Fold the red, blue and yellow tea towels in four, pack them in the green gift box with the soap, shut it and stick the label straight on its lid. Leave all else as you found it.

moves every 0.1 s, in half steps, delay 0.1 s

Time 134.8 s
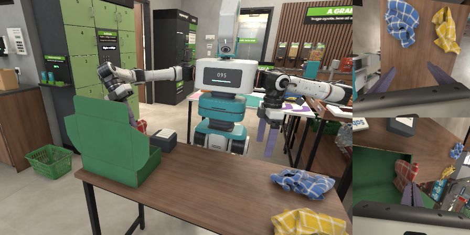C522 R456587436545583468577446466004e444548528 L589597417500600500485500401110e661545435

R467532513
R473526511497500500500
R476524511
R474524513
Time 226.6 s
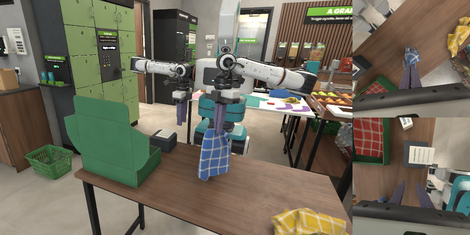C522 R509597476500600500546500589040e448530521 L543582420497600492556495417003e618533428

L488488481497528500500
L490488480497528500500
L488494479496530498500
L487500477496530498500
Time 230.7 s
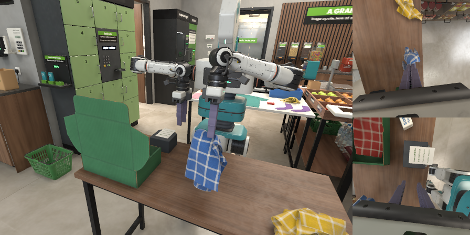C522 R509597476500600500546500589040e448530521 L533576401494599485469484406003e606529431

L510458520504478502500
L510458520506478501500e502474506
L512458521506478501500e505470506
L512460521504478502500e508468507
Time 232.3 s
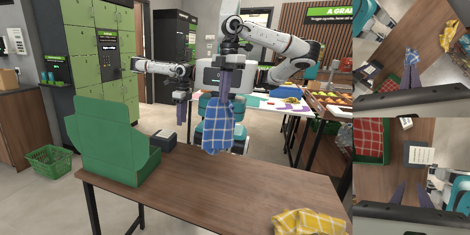C522 R509597476500600500546500589040e448530521 L547552429498600494553496415003e620507436

L521492540504472499500e524468517
L522498541504474499500e524476514
L522502544503474500500
L522502544503472500500
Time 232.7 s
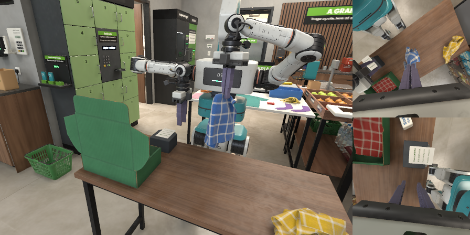C522 R509597476500600500546500589040e448530521 L551551437499600496568498426003e624503438

L522502544504472499500
L522502544504474499500
L522502544504474499500
L522502544504472499500
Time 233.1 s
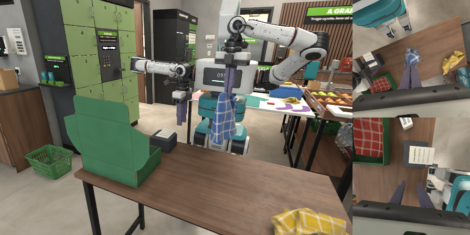C522 R509597476500600500546500589040e448530521 L557552448500600498583500444003e630500440

L522500544503472498500
L520500542502476499500
L513502526503486500500e513488507
Le507492505
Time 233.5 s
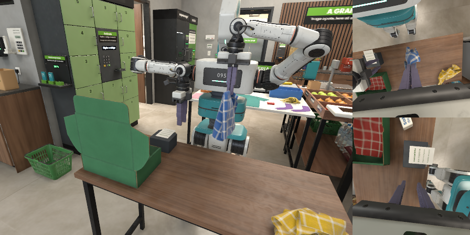C522 R509597476500600500546500589040e448530521 L561552456500600500591500459003e633497442

hold
L499500498500500500500
hold
hold
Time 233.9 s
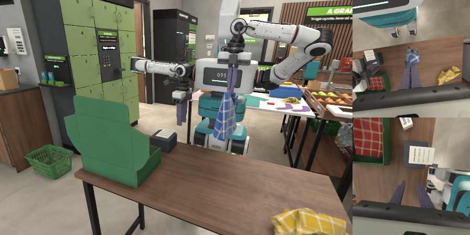C522 R509597476500600500546500589040e448530521 L561552456500600500591500459003e633497442

hold
hold
hold
hold
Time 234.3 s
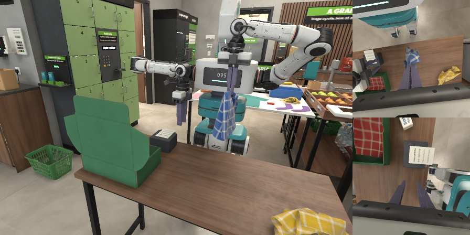C522 R509597476500600500546500589040e448530521 L561552456500600500591500459003e633497442

hold
hold
hold
hold
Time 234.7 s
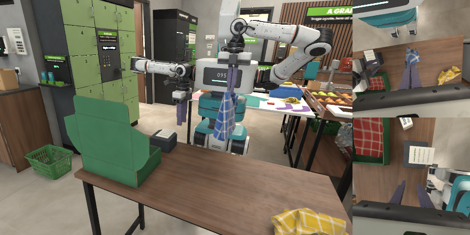C522 R509597476500600500546500589040e448530521 L561552456500600500591500459003e633497442

hold
hold
hold
hold
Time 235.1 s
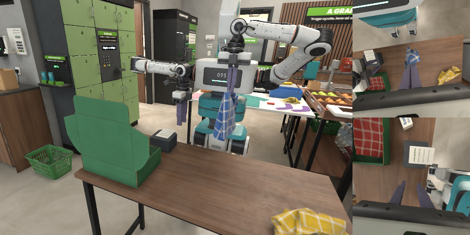C522 R509597476500600500546500589040e448530521 L561552456500600500591500459003e633497442

hold
hold
hold
hold
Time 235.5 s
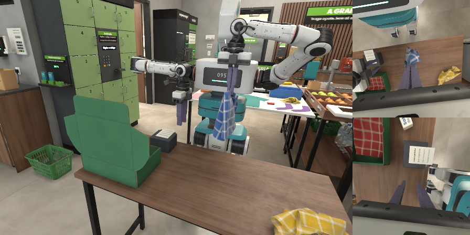C522 R509597476500600500546500589040e448530521 L561552456500600500591500459003e633497442

hold
hold
hold
hold
hold
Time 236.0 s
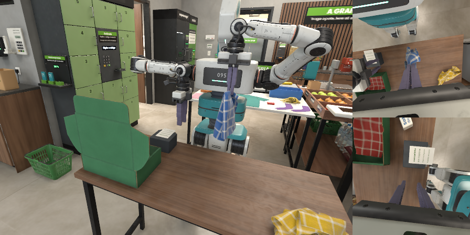C522 R509597476500600500546500589040e448530521 L561552456500600500591500459003e633497442

L490504485500486500500
L483508468498474501500
L479510463498470501500
L480508465498470501500
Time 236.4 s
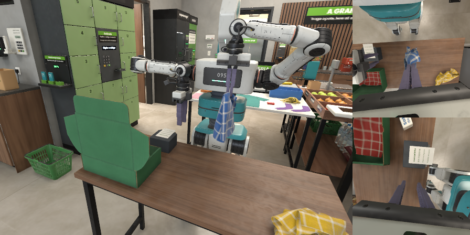C522 R509597476500600500546500589040e448530521 L558553452500600500596500471003e632497442

L480510465497472502500
L480510462497472502500
L480510462498470501500
L479508463497470502500
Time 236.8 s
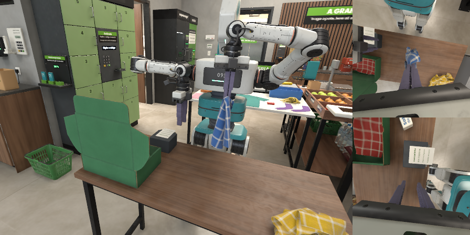C522 R509597476500600500546500589040e448530521 L553556443499600499600501497003e628498441

L479508463497472502500
L482508464498472501500
L482510464498470501500
L479510463497470502500e482496504
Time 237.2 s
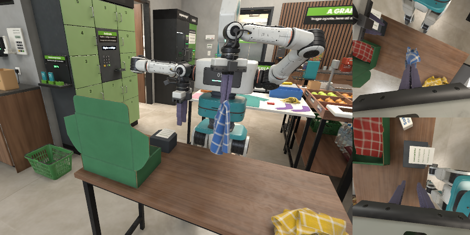C522 R509597476500600500546500589040e448530521 L550558436499600497599502516003e625499441

L479510463497470502500
L480508465497472502500
L482514464498472504500
L483516462497472505500
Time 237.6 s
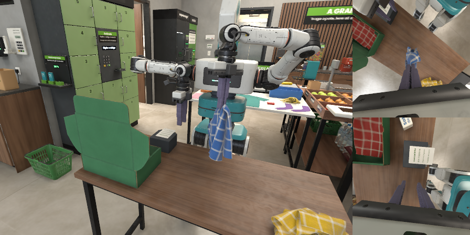C522 R509597476500600500546500589040e448530521 L545560427498600495593504538003e621499441

L485516461497472505500
L483518462497474505500
L483518462497474505500
L483516462497472505500
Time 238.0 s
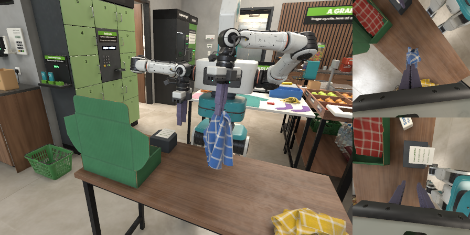C522 R509597476500600500546500589040e448530521 L541564418495600492581508558003e617502439

L483518462497472505500e483504501
L485518461497472505500
L482516461497474505500
L483516462497474505500
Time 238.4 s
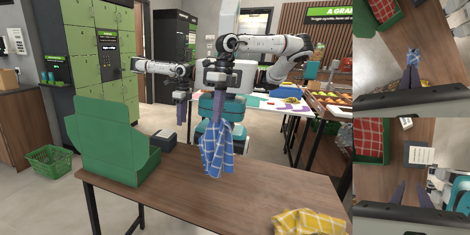C522 R509597476500600500546500589040e448530521 L538568410494599489568512573003e614503439

L483518462495472504500
L485518461495472504500
L483516462497474505500
L484516464497474505500
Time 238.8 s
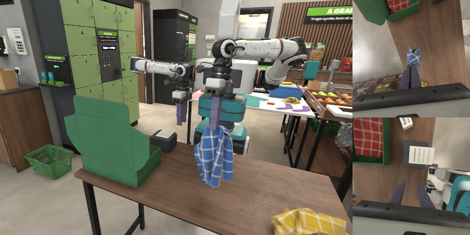C522 R509597476500600500546500589040e448530521 L534572402494599486551516585003e609506439

L490510477498484504500
hold
hold
hold
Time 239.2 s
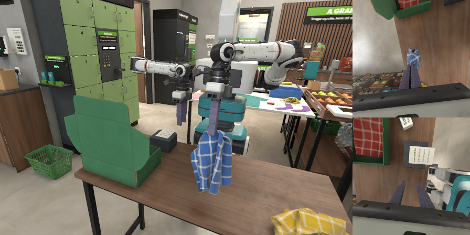C522 R509597476500600500546500589040e448530521 L532573398493598484542517589003e606508438

hold
hold
hold
hold
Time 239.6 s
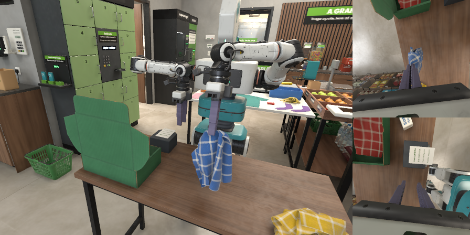C522 R509597476500600500546500589040e448530521 L532573398493598484542518589003e606508438

hold
hold
hold
hold
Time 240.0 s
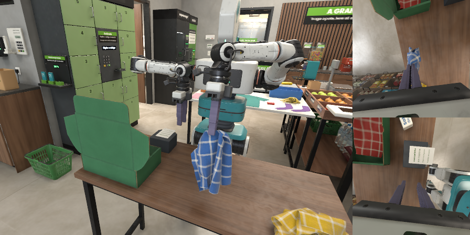C522 R509597476500600500546500589040e448530521 L532573398493598484542518589003e606508438

hold
hold
hold
hold
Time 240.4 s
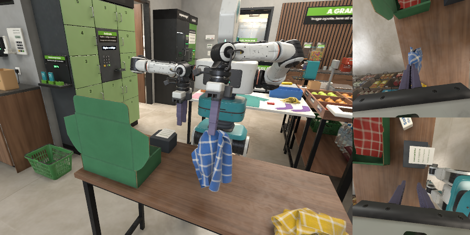C522 R509597476500600500546500589040e448530521 L532573398493598484542518589003e606508438

hold
hold
hold
hold
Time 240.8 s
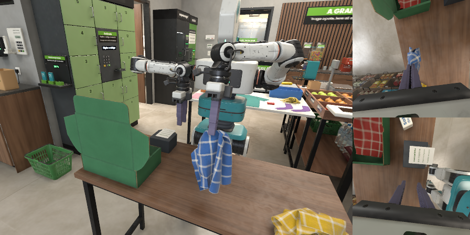C522 R509597476500600500546500589040e448530521 L532573398493598484542518589003e606508438

hold
hold
hold
hold
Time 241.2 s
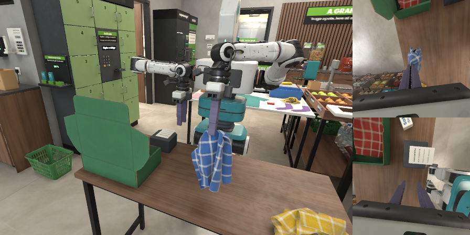C522 R509597476500600500546500589040e448530521 L532573398493598484542517589003e606508438

hold
Le501518489
Le505534481
Le505540481
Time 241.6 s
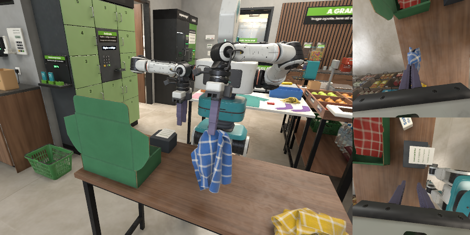C522 R509597476500600500546500589040e448530521 L532573398493598484542517589003e606510437

Le502540483
Le498542484
Le496542485
Le493540488
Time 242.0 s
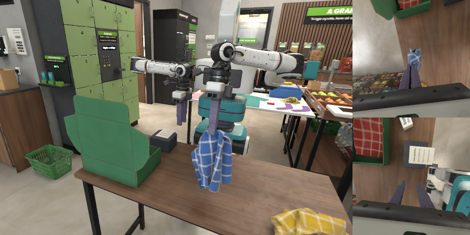C522 R509597476500600500546500589040e448530521 L532573398493598484542517589003e607519433

Le493540491
L498506497
L495514491497500500500
L495518487496500501500
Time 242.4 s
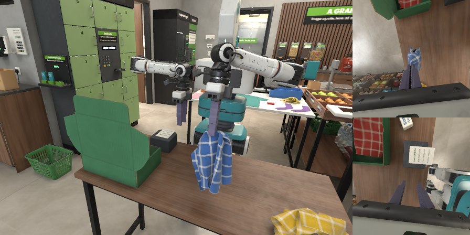C522 R509597476500600500546500589040e448530521 L532574397493598484542518589003e606526431

L493520485496500501500
L495520487
L494520489498500501500
L498520497497500502500
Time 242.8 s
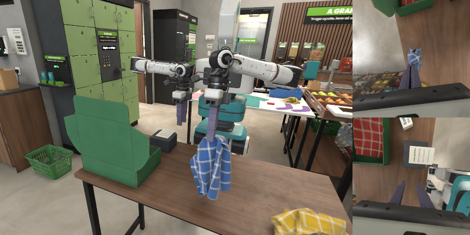C522 R509597476500600500546500589040e448530521 L531579394493598482542520589003e605528431

L503522508494500502500
L508524514494500502500
L507526515497500502500
L507526515497500502500e519524492
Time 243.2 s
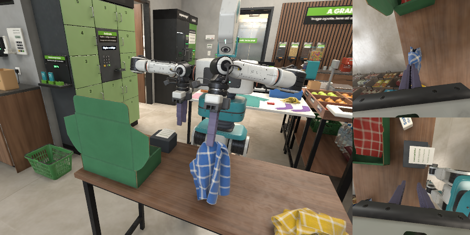C522 R509597476500600500546500589040e448530521 L532585396491597478542524588003e610532429

L507526515e518526494
L507524515496500501500e513520495
L505522516496500501500
L509526521497500502500
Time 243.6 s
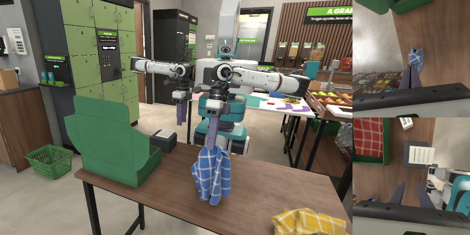C522 R509597476500600500546500589040e448530521 L533589399490596475542527587003e613536428

L513528526495500504500
L514528527494500502500
L512528529492500503500
L512528529494500502500
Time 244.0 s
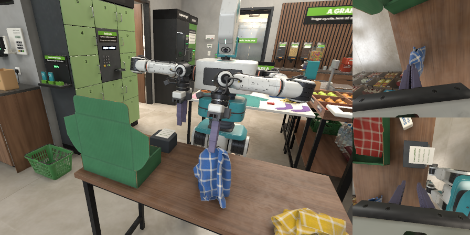C522 R509597476500600500546500589040e448530521 L535595405488595471541532586003e618540427

L512528529494500502500
L511528527494500502500
L512528529494500502500
L512528529494500502500
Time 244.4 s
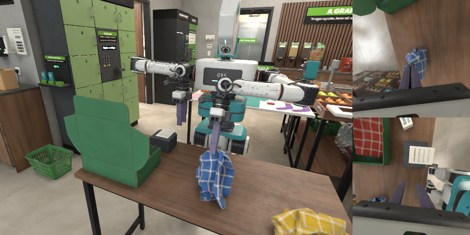C522 R509597476500600500546500589040e448530521 L539603412485593465540538584003e623544427

L512528529494500502500e514506499
L514528527495500504500e513508500
L514528527494500502500e514544502
L512530529494500502500e506580508
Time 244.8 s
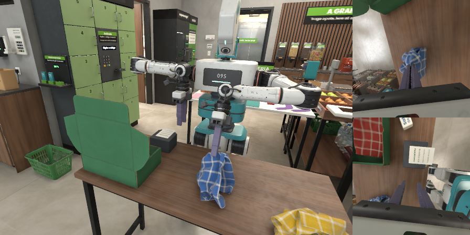C522 R509597476500600500546500589040e448531521 L541608417483591461539542582003e625546427

L512530529492500503500e505586513
L512528529492500503500e508580517
L511526527492500503500e505570519
L511526527494500502500e506564521
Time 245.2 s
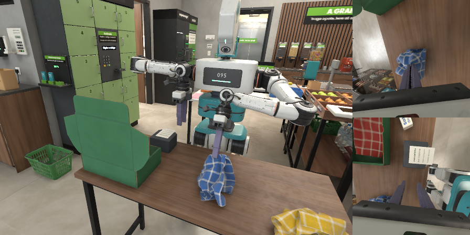C522 R509597476500600500546500589040e448530521 L544614424481588457538547579003e627563429

L511522527496500501500e506558521
L511522527496500501500e506550521
L511522527494500502500e506544521
L513522526494500502500e507542522
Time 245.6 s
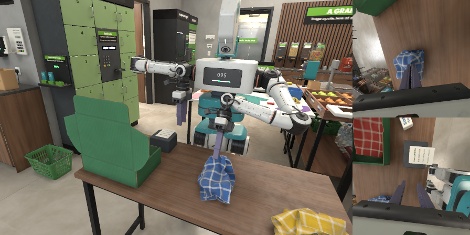C522 R509597476500600500546500589040e448530521 L546620430480586453538551577003e628576434

L511522527494500502500e507542522
L511522527e507540522
L511524527496500501500e508538524
L513522526494500502500e510534525
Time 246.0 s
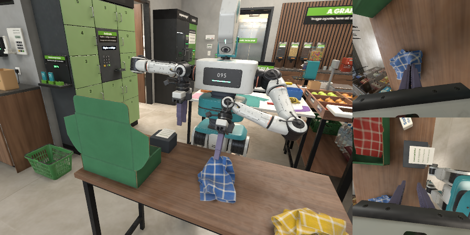C522 R509597476500600500546500589040e448530521 L549625436478584450537555575003e630587440

L513522526494500502500e510532525
L513522526e510532525
L511522527497500502500e510532525
L511522527494500502500e511530527
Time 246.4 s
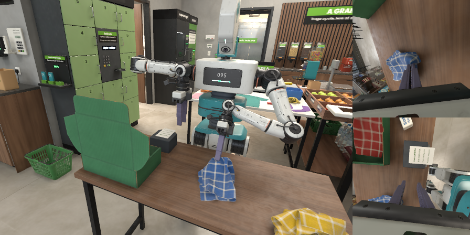C522 R509597476500600500546500589040e448530521 L552629442477582447536557573003e632593445

L511522524494500502500e511526527
L506514518e509518518
Le503506508
hold
